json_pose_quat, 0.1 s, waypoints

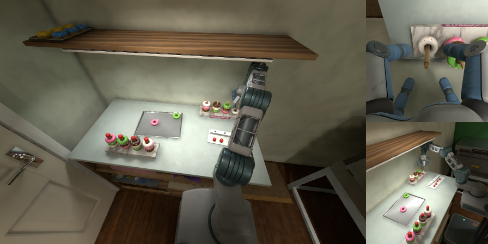R 757 -135 147, 17 -3 -98, 69 72 10, 83, tips 0 -51 157, 51 0 157, 0 51 158, -51 0 157. Base. Camera 18 173 708, 66 9 -75, 14 -99 0
{"arm": {"position": [0.757, -0.135, 0.147], "rotation": [0.086, 0.377, 0.922, 0.018], "gripper": 0.083, "thumb": [0.000, -0.051, 0.157], "index": [0.051, 0.000, 0.157], "middle": [0.000, 0.051, 0.158], "ring": [-0.051, 0.000, 0.157]}, "base": [0.000, 0.000, 0.000]}

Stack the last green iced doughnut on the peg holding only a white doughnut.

{"arm": {"position": [0.688, -0.101, 0.166], "rotation": [0.070, 0.377, 0.923, 0.015], "gripper": 0.084, "index": [0.052, 0.000, 0.157], "middle": [0.000, 0.051, 0.157]}, "base": [0.000, 0.000, -0.001]}
